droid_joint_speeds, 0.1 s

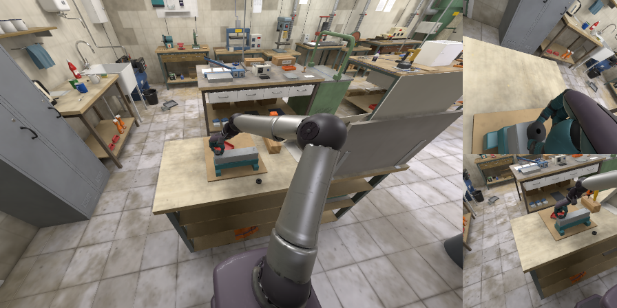R joints 30 42 47 85 -5 38 -47, 621 96 150, 0 -3 -100, 63 78 -2, 14, tips 15 27 124, 15 66 125, 7 45 63, -10 42 56, -22 41 51. Torso joints 679. Base. Camera 23 137 709, 71 -14 -69, -19 -98 0

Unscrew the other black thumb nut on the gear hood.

[-0.36, 0.70, 0.32, -1.12, -0.32, 1.70, -1.55, 1.00, 0.000, 0.000, 0.000, 0.000, 0.000, 0.000, 0.000, 0.000, 0.000, 0.000, 0.000, 0.000, 0.000, 0.000, 0.000, 0.001, 0.000, 0.000, 0.00]
